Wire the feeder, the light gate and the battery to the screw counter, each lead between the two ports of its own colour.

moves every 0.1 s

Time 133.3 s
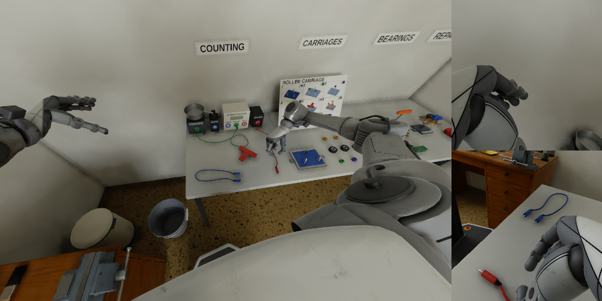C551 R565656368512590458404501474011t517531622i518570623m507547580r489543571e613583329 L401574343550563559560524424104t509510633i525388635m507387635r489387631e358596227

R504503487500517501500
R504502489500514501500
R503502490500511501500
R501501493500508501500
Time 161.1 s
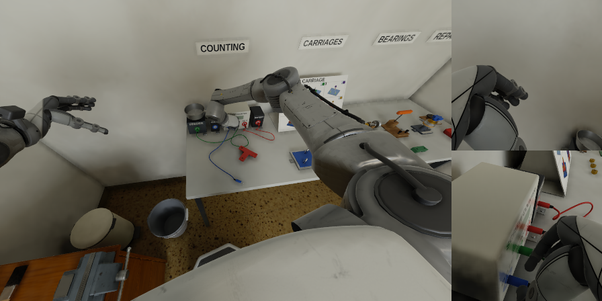C551 R504657423484590540598512513011t517531622i518570624m507547580r489543571e544561357 L402574343550563560560524424104t509510633i525388635m507387635r489387631e358596227

R501485479499510500500
R500491477499515499500
R499495475499519499500
R499496474499520499500
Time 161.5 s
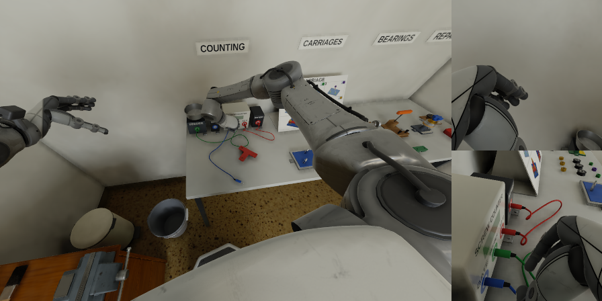C551 R505652415491590542599511498011t517531622i518570624m507547580r489543571e544558358 L402574343550563560560524424104t509510633i525388635m507387635r489387631e358596227

R500496474498521499500
R500497473498520499500
R499497473499520499500
R499497474499520499500
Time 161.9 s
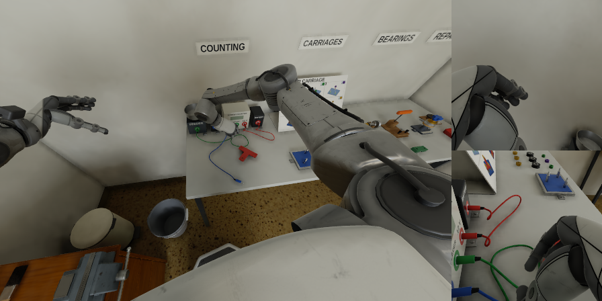C551 R505651403505591541593510466011t517531622i518570624m507547580r489543571e541560357 L402574343550563560560524424104t509510633i525388635m507387635r489387631e358596227

R500497474498521499500
R500498474498520499500
R500499474499520499500
R500499474499520499500
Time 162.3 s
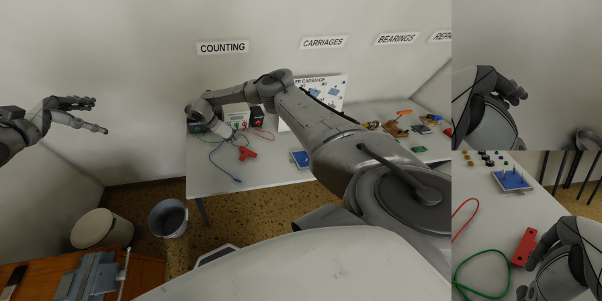C551 R505650392518592536580508440011t517531622i518570624m507547580r489543571e539563356 L402574343550563560560524424104t509510633i525388635m507387635r489387631e358596227

R501500475499520499500
R501501475499520499500
R501501475499520499500
R500501475498520499500
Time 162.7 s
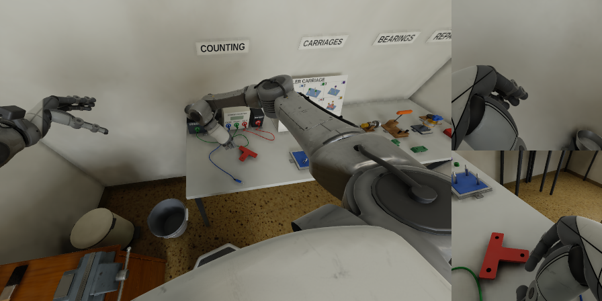C551 R505650381529591528559506420011t517531622i518570624m507547580r489543571e541567356 L402574343550563560560524424104t509510633i525388635m507387635r489387631e358596227

R501502475498520499500
R501503475499520500500
R501504475499520500500
R501504475499520499500
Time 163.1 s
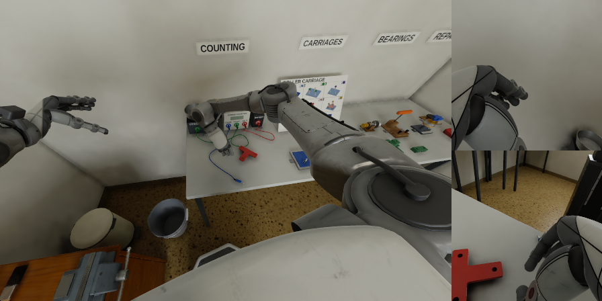C551 R505651371537591517533504406011t517531622i518570624m507547580r489543571e545572355 L402574343550563560560524424104t509510633i525388635m507387635r489387631e358596227

R501505475499520499500
R501505476499520500500
R502506476498519500500
R502506476498519499500
